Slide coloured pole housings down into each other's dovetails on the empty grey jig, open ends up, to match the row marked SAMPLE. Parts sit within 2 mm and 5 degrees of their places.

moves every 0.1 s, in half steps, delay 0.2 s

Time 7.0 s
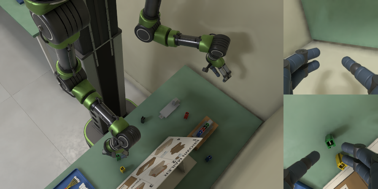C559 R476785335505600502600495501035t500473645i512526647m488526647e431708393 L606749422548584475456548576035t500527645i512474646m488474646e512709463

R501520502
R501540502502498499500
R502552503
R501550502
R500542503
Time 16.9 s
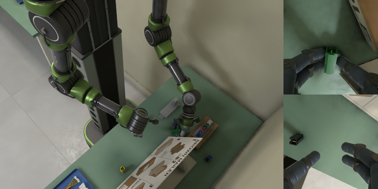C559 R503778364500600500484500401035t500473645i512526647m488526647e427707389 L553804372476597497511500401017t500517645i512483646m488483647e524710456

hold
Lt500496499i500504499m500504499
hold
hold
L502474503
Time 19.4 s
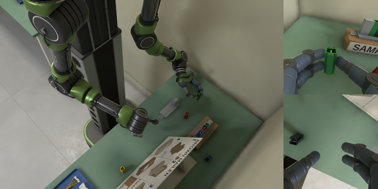C559 R503778364500600500484500401035t500473645i512526647m488526647e427707389 L585792421567531433431495428014t500515644i512484646m488484646e508709451

L499520506
Lt500495498i500505498
Lt500496499i500504499m500504499
hold
hold
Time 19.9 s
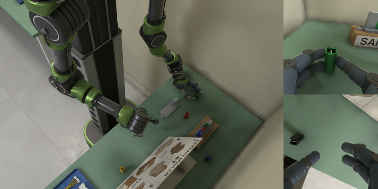C559 R503778365500600500484500401035t500473645i512526647m488526647e427707389 L585798424572524435432501426014t500515644i512484646m488484646e518710454

hold
L500500500
hold
hold
L500506500
L499510498499500498500
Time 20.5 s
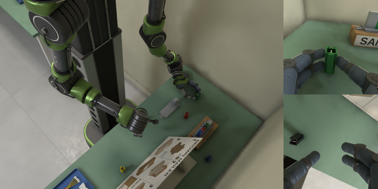C559 R503778365500600500484500401035t500473645i512526647m488526647e427707389 L585798423572524435432501426014t500515645i512484646m488484646e518710454

L500516500
L497516500497500500500
L500512500
hold
hold
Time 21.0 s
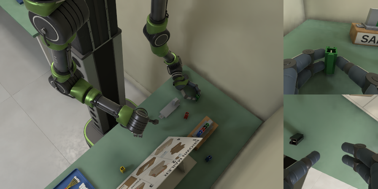C559 R503778365500600500484500401035t500473645i512526647m488526647e427707389 L585801423572523434432501426014t500515645i512484646m488484646e523710456

L498500501
Lt500494498i500506498m500505498
Lt500495499i500505499m500504499
Lt500498500i500501500m500501500
L498498501t500501500i500499500m500499500
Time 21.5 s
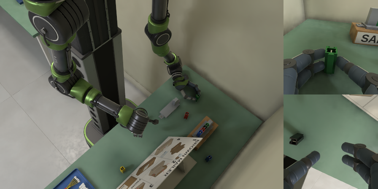C559 R503778365500600500484500401035t500473645i512526647m488526647e427707389 L585801423572523434432501426014t500515645i512484646m488484646e525710457

Lt500502500i500498500m500498500
L497492500t500503500i500496500m500496500
L500470500t500504500i500495500m500495500
L499444498t500508500i500493500m500493500
L497426500t500508500i500494500m500494500
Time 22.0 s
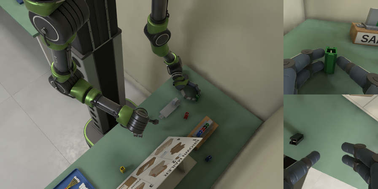C559 R503778365500600500484500401035t500473645i512526647m488526647e427707389 L585801423572523434432500426020t500518645i512481647m488481647e524710457

L496426498500502497500
L497448492510510490500
L498474484523522484500
L498492474537536473500
L498496467549548465500
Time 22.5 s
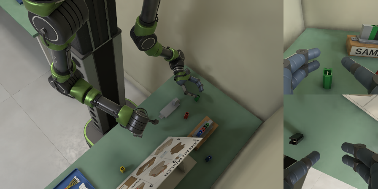C559 R503778364500600500484500401035t500473645i512526647m488526647e427707389 L584788422570524433430505429035t500527645i512474647m488474647e508708449

L496498464555558460500
L497496465557564459500
L496494471557566459500
L496492478557568459500
L497490485555570460500
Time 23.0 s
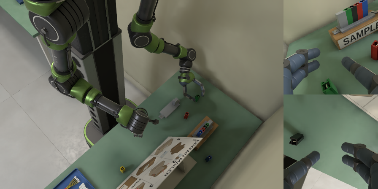C559 R503778365500600500484500401035t500473645i512526647m488526647e427707389 L583787415551535421417542464035t500527645i512474647m488474647e503708453

L500488493553572461500
L503488500553574464500
L506486505554574466500
L509486509555576470500
L511488512556576472500
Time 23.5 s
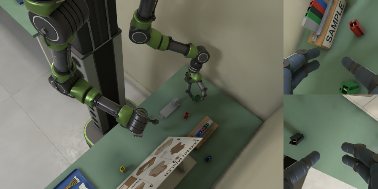C559 R503778365500600500484500401035t500473645i512526647m488526647e427707389 L582786412518560422436567538035t500527645i512474647m488474647e504708459

L513492515556576472500
L513496518556574474500
L513502518556574474500
L514506519557574476500
L511510519555570477500
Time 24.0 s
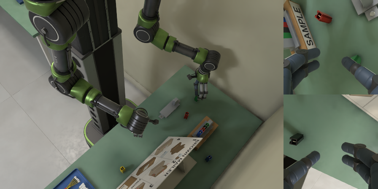C559 R503778365500600500484500401035t500473645i512526647m488526647e427707389 L585785416496587451487548587035t500527645i512474647m488474647e511709462

L509512519550564481500
L506514515541552485500
L505510511532540489500
L503506508520524493500
hold
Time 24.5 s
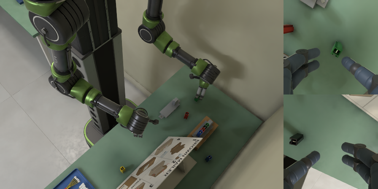C559 R503778364500600500484500401035t500473645i512526647m488526647e427707389 L587787420494599487534514593035t500527645i512474647m488474647e517710462

hold
hold
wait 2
L498524501
L500546503500498500500
L500556503
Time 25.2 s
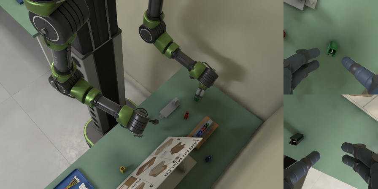C559 R503778364500600500484500401035t500473645i512526647m488526647e427707389 L587788421496600496544505589035t500527645i512474647m488474647e518710462

L500548503
L498530501
hold
L498502501
hold
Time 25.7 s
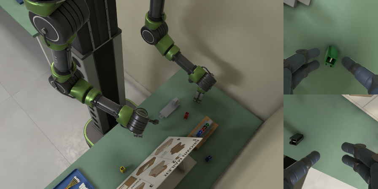C559 R503778364500600500484500401035t500473645i512526647m488526647e427707389 L587798422496600496544505590035t500527645i512474647m488474647e521710460

hold
Lt500493501i500505501m500505501
hold
Lt500492501m500506501
Lt500492500i500505501m500507500
Lt500494499i500506500m500508499
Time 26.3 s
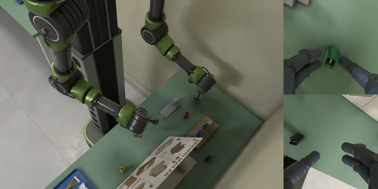C559 R503778364500600500484500401035t500473645i512526647m488526647e427707389 L587798422496600496544505590026t500521646i512478648m488478648e521710460

Li500506500
Li500507499m500504499
Li500507499
Lt500498500i500508499
hold
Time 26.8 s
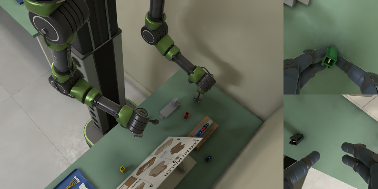C559 R503778364500600500484500401035t500473645i512526647m488526647e427707389 L587798422496600496544505590012t500515646i512485648m488486647e521710460

Lt500496499i500506498
Lt500494498
Lt500493497
L497496500t500492497
L490478497499510498500
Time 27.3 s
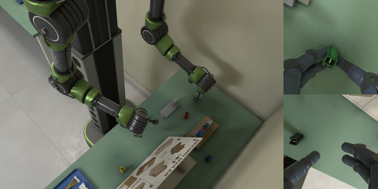C559 R503778364500600500484500401035t500473645i512526647m488526647e427707389 L587798422496600496544505590011t500515646i512486648m488487647e521710460

L478458494499522498500
L455446489500548497500
L435444483502568499500
L419448477502586499500
L414452473502594499500
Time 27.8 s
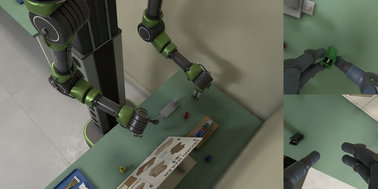C559 R503778364500600500484500401035t500473645i512526647m488526647e427707389 L584793420496600496554505584010t500513645i512485649m488487647e517710464

L411454473500598500500
L414456473500598500500
L416458472498596501500
L417464474500592503500
L422470475500586503500
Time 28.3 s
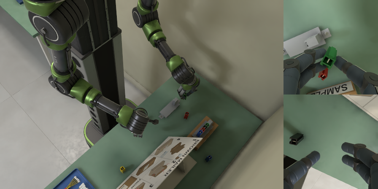C559 R503778365500600500484500401035t500473645i512526647m488526647e427707389 L564781414497600501598503522010t500513645i512484649m488487647e510706482

L429480477500578503500
L445500483500560503500
L463520490500540503500
L482522496500520503500
hold
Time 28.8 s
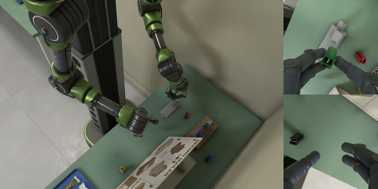C559 R503778365500600500484500401035t500473645i512526647m488526647e427707389 L549777409497600504593504464010t500513645i512484649m488487647e515702495

L497504500
hold
hold
L510512500506498505500
L520522503514494509500
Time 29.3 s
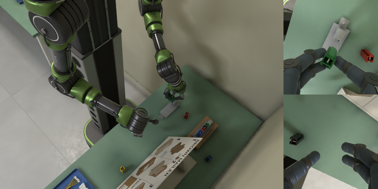C559 R503778365500600500484500401035t500473645i512526647m488526647e427707389 L548779409496600504591505459010t500513645i512484649m488487647e515702495

L521528502514494509500
L513524501509496506500
L504516499
hold
hold
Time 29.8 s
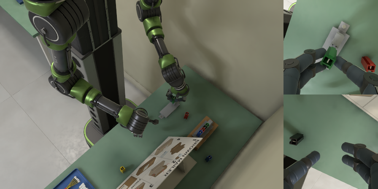C559 R503778364500600500484500401035t500473645i512526647m488526647e427707389 L551784409491599511592513462010t500513645i512484649m488487647e514704489

hold
L500502503
L500504503
L501504504
L501502504
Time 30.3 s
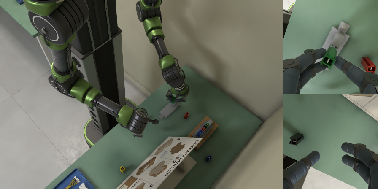C559 R503778365500600500484500401035t500473645i512526647m488526647e427707389 L551785409491599511592513462010t500513645i512484649m488487647e514704489

L501504504
L500508503
hold
hold
hold
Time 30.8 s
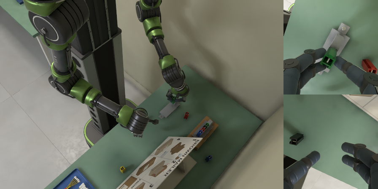C559 R503778365500600500484500401035t500473645i512526647m488526647e427707389 L551786410491599511592513462010t500513645i512484649m488487647e513704489

L500512500
L500524500
L500534500
L500536500
L498534501
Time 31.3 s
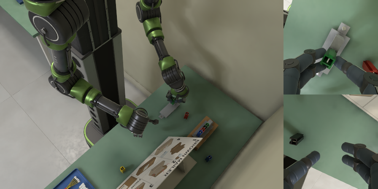C559 R503778365500600500484500401035t500473645i512526647m488526647e427707389 L551789410491599511592513462010t500513645i512484649m488487647e513704488

L498532501
L500526503
L500520503
hold
hold
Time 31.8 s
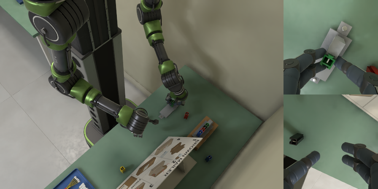C559 R503778364500600500484500401035t500473645i512526647m488526647e427707389 L551795410491599511592513462010t500512645i512484649m488487647e514705486

hold
Lt500501500i500506498
Li500502499
L498498501i500499500m500499500
L499494498t500501500i500497500m500497500
L499478498t500502500i500496500m500496500
L499462498t500504500i500495500m500495500
L498452501t500512500i500489499m500489500
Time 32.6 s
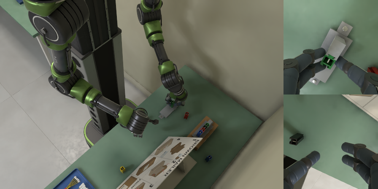C559 R503778365500600500484500401035t500473645i512526647m488526647e427707389 L551796410491599511592513462014t500515645i512482649m488485647e514705485

L498452501i500492498m500491500
L498468501501500502500i500496498
hold
L500496500
hold
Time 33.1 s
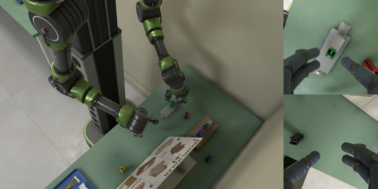C559 R503778365500600500484500401035t500473645i512526647m488526647e427707389 L551787410490599511592513462035t500527645i512474647m488475647e514704488

hold
R501500504500482500500 L506478518499490496500
R500502507500462500500 L511456539498480494500
R502502513499438498500 L519426563496466491500
R503502518496422495500 L523408580495456489500
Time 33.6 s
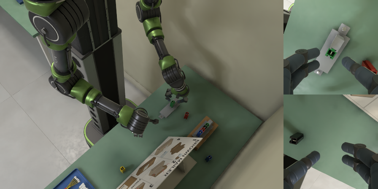C559 R503778365500600500490500401035t500473645i512526647m488526647e427707389 L551785411491599511593512465036t500527645i512474647m488474647e513704488

R504502522491412487500 L527394592495448489500
R502504523485408479500 L528390596495444489500
R501506522482406476500 L527392592495446489500
R501506522482404479500 L524402584495450489500
R501504519483402483500 L521418569496460491500
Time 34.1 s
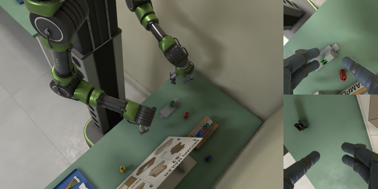C559 R504779369510599495548491413035t500473645i512526647m488526647e428708385 L557764429496600504600504499036t500527645i512474647m488474647e501697500

R503504518482402486500 L517438554496470495500
R503504518483402490500 L511462532498482497500
R503504518484402495500
R505504516484402502500 L502496503502498499500
R506504518485400506500
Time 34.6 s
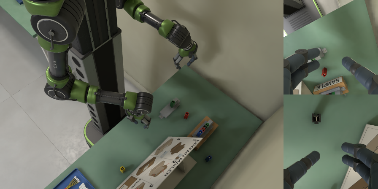C559 R505780372525597495590475463035t500473645i512526647m488526647e423707382 L561750441500600500597500524036t500527645i512474647m488474647e483690498

R507504517485400511500
R506504518486402515500
R506506518487404519500
R507506520488404524500
R508506521490404530500
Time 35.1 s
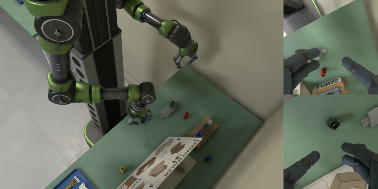C559 R506781377520598503587481545035t500473645i512526647m488526647e425708377 L561750441500600500597500525036t500527645i512474647m488474647e483690498

R509506523489406533500
R508506524492404523500
R506508523497402512500
R504508519502400503500
R501508519504400499500
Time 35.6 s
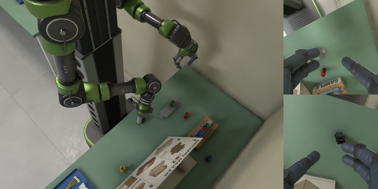C559 R508783381499600502543499590035t500473645i512526647m488526647e434709375 L561750441500600500597500525036t500527645i512474647m488474647e483690498

R501510519506400498500
R504510519506402498500
R506512518504408499500
R505514516503418498500
R502520513503438498500
